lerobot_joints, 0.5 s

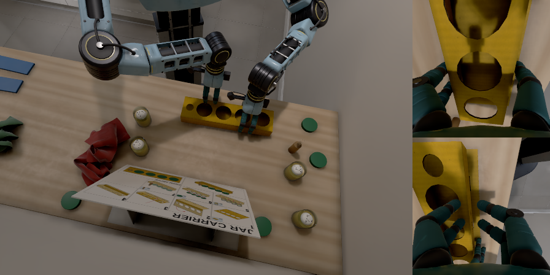R joints 75 12 -101 107 -108 81 123, 322 35 926, 0 0 -100, -90 43 0, 25, tips 19 -40 131, 19 1 127, -19 1 127, -19 -37 131. L joints 41 39 -62 104 50 -86 29, 444 138 888, 9 -5 -99, -89 45 -11, 96, tips 19 58 134, 19 -54 129, -19 -53 129, -19 73 128. Torso joints 791. Base. Camera 780 -145 1648, -36 14 -92, 27 96 4
{"right_j1.pos": 75.3, "right_j2.pos": 11.9, "right_j3.pos": -101.4, "right_j4.pos": 106.7, "right_j5.pos": -108.2, "right_j6.pos": 80.7, "right_j7.pos": 123.3, "right_grip.pos": 23, "right_thumb_x.pos": 18.6, "right_thumb_y.pos": -40.1, "right_thumb_z.pos": 130.9, "right_index_x.pos": 18.6, "right_index_y.pos": 1.3, "right_index_z.pos": 127.1, "right_middle_x.pos": -18.6, "right_middle_y.pos": 1.2, "right_middle_z.pos": 126.7, "right_ring_x.pos": -18.6, "right_ring_y.pos": -37.2, "right_ring_z.pos": 130.6, "left_j1.pos": 40.9, "left_j2.pos": 38.6, "left_j3.pos": -62.4, "left_j4.pos": 104.4, "left_j5.pos": 50.2, "left_j6.pos": -86.5, "left_j7.pos": 28.9, "left_grip.pos": 86, "left_thumb_x.pos": 18.8, "left_thumb_y.pos": 58.2, "left_thumb_z.pos": 134.2, "left_index_x.pos": 18.6, "left_index_y.pos": -54.4, "left_index_z.pos": 128.9, "left_middle_x.pos": -18.6, "left_middle_y.pos": -53.3, "left_middle_z.pos": 129.1, "left_ring_x.pos": -18.6, "left_ring_y.pos": 72.5, "left_ring_z.pos": 128.0, "t1.pos": 791.0, "forward.pos": 0.0, "left.pos": 0.0, "turn_left.pos": 0.0}

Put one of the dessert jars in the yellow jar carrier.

{"right_j1.pos": 78.9, "right_j2.pos": 17.6, "right_j3.pos": -98.2, "right_j4.pos": 111.5, "right_j5.pos": -104.1, "right_j6.pos": 83.3, "right_j7.pos": 120.5, "right_grip.pos": 50, "right_thumb_x.pos": 18.6, "right_thumb_y.pos": -36.1, "right_thumb_z.pos": 130.9, "right_index_x.pos": 18.6, "right_index_y.pos": 36.3, "right_index_z.pos": 131.1, "right_middle_x.pos": -18.6, "right_middle_y.pos": 36.2, "right_middle_z.pos": 130.6, "right_ring_x.pos": -18.6, "right_ring_y.pos": -36.6, "right_ring_z.pos": 130.8, "left_j1.pos": 41.6, "left_j2.pos": 38.8, "left_j3.pos": -61.8, "left_j4.pos": 105.3, "left_j5.pos": 50.9, "left_j6.pos": -87.7, "left_j7.pos": 29.2, "left_grip.pos": 100, "left_thumb_x.pos": 18.8, "left_thumb_y.pos": 66.2, "left_thumb_z.pos": 131.2, "left_index_x.pos": 18.6, "left_index_y.pos": -66.4, "left_index_z.pos": 130.9, "left_middle_x.pos": -18.6, "left_middle_y.pos": -66.3, "left_middle_z.pos": 131.2, "left_ring_x.pos": -18.6, "left_ring_y.pos": 65.5, "left_ring_z.pos": 131.0, "t1.pos": 791.1, "forward.pos": 0.0, "left.pos": 0.1, "turn_left.pos": 0.0}
